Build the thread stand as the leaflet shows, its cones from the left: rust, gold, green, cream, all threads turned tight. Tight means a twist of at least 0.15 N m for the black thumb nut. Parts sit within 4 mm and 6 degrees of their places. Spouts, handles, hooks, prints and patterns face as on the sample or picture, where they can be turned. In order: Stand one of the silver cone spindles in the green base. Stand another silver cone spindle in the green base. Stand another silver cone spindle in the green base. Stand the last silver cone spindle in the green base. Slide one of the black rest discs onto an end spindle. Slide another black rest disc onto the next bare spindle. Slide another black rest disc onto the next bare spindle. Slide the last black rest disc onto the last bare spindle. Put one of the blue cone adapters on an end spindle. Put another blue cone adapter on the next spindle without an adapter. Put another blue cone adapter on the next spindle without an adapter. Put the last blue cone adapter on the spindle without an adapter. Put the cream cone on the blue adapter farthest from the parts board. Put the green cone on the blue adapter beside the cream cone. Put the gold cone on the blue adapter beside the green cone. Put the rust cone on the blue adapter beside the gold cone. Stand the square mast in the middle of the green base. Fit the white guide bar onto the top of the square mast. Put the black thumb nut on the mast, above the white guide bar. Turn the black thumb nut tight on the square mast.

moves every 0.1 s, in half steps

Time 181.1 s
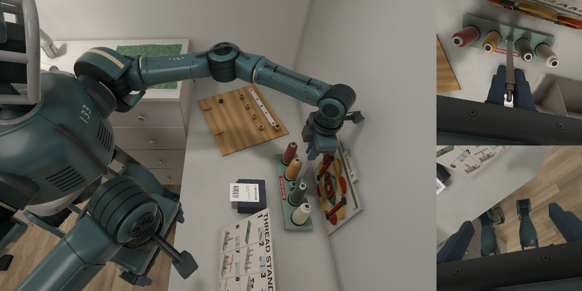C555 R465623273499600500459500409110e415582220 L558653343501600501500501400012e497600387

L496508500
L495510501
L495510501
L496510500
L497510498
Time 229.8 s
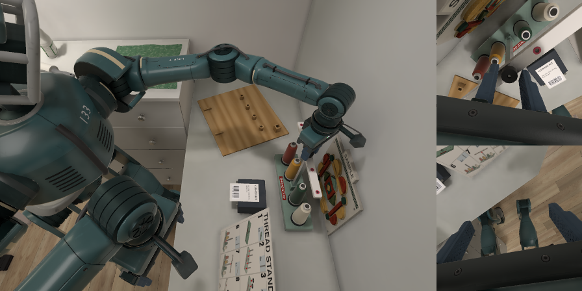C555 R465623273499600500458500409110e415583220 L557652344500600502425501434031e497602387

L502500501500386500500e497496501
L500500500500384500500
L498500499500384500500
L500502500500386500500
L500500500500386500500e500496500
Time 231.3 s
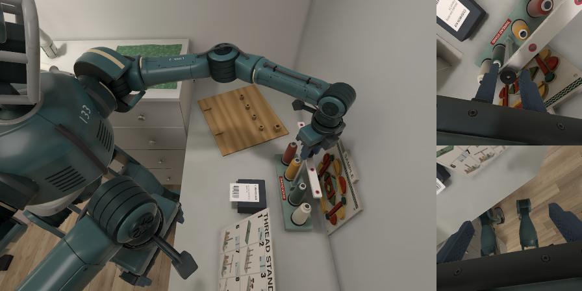C555 R465623273499600500458500409110e415583220 L557652344500600501589500546031e497601387

hold
L500500500500500500483
hold
hold
hold
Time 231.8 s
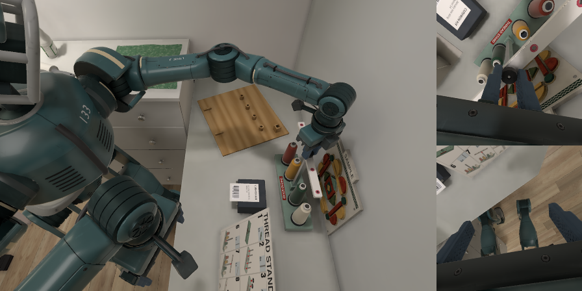C555 R465623273499600500459500409110e415583220 L557652344500600501588500547021e497601387

hold
hold
L500502500500546500500
L500502500500592500500
L500502500500614500500e499496502
L499502502500614500500
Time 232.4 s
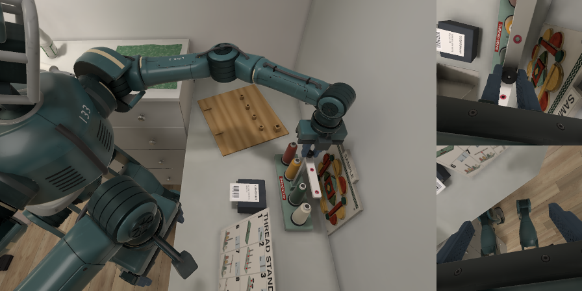C555 R465623273499600500459500409110e415583220 L557652344500600501599500486021e497601387

L499502502499614502500
L500502500499614502500
L500502500501616503500
L498502499502616501500e499496497
L499502502502614501500
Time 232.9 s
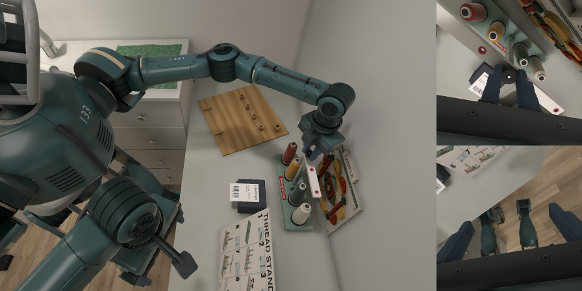C555 R465623273499600500458500409110e415583220 L557652344501600501538501408021e497601388

L499502502501614503500
L499502502501614503500
L499502502502614501500
L500502500500614500500e500496500
L500502500500616500500
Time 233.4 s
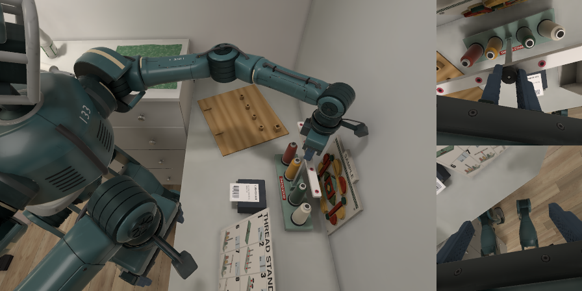C555 R465623273499600500459500409110e415583220 L557652344500600501440501420021e497602388

L500502500502616501500
L500502500502616501500
L499502502501614503500
L499502502499614502500e499494502
L499502502499614502500
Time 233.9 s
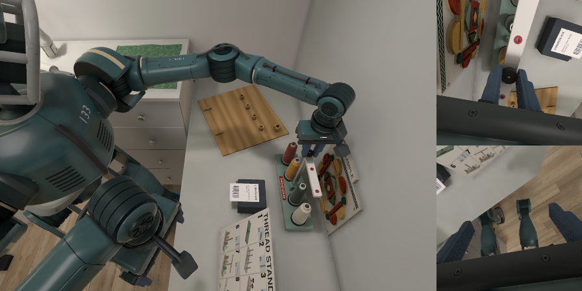C555 R465623273499600500459500409110e415583220 L557652344500600501401500511021e497602388

L500502500502610501500
L500500500500490500500
hold
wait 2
L502500501500500500504
hold
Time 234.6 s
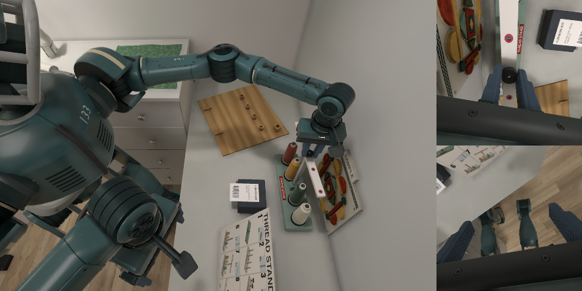C555 R465623273499600500458500409110e415583220 L557652344500600501401500517021e497602388

L500500500500516500500
L500500500500536500500
L500500500500532500500
L500500500500516500500
hold
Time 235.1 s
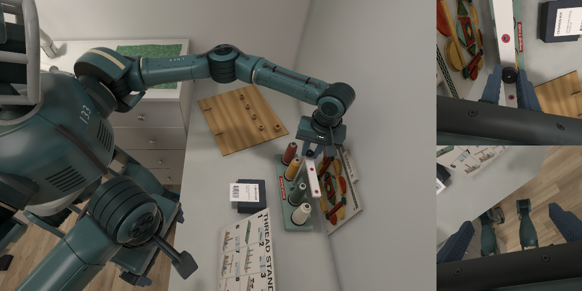C555 R465623273499600500459500409110e415583220 L557652344500600501406500534021e497602388

hold
L500500500500496500500e501494498
L500500500500492500500e501494498
Le499496502
L499500502500498500521
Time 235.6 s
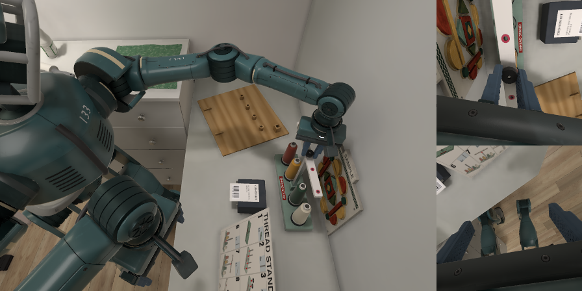C555 R465623273499600500459500409110e415583220 L557652344500600501405500531021e497601388

hold
L500500500
hold
hold
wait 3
L500496500
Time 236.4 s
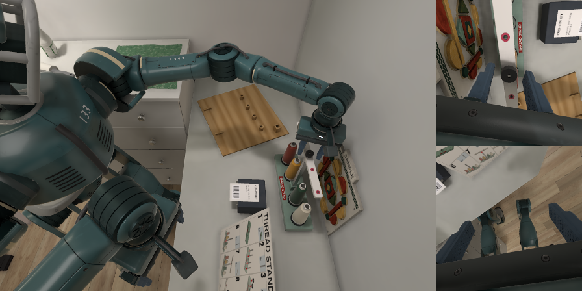C555 R465623273499600500459500409110e415583220 L557652344500600501405500531042e497601388

L495482504
L491462506
L487442511
L484430511
L486438512
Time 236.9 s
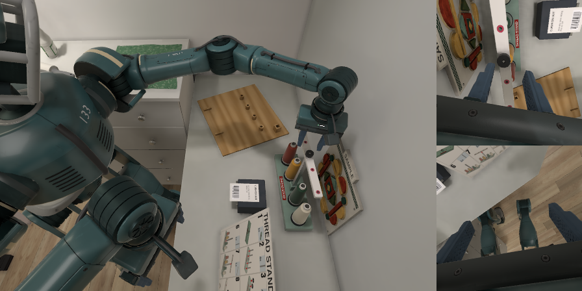C555 R465623273499600500458500409110e415583220 L555641346500600501405500531042e496597391

L489452507
L495474504
hold
hold
hold
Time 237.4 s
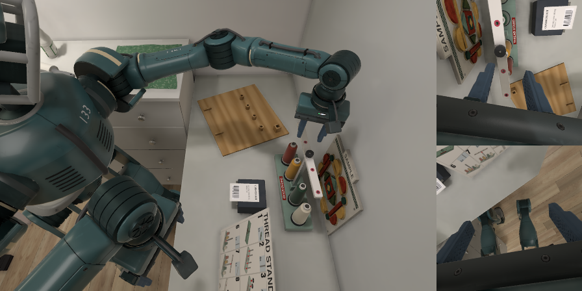C555 R465623273499600500458500409110e415583220 L553634347500600501405500531042e495594392

hold
hold
hold
hold
hold
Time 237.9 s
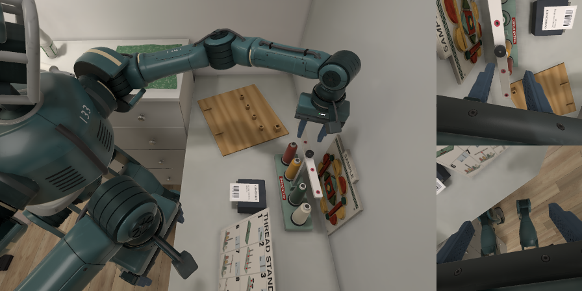C555 R465623273499600500459500409110e415583220 L553634347500600501405500531042e495594392

done
